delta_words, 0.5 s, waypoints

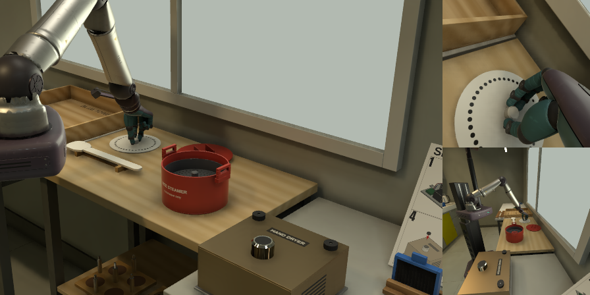R -261 715 1856, 0 100 0, 28 0 96, 18, tips 15 28 124, 24 60 126, 7 62 125, -10 40 66, -22 39 60. Base. Camera 735, 1 37 93, 100 -2 0

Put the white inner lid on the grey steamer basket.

R right 0 close 18t501517495i498491497m499492497r500500497l501500497 B500500500
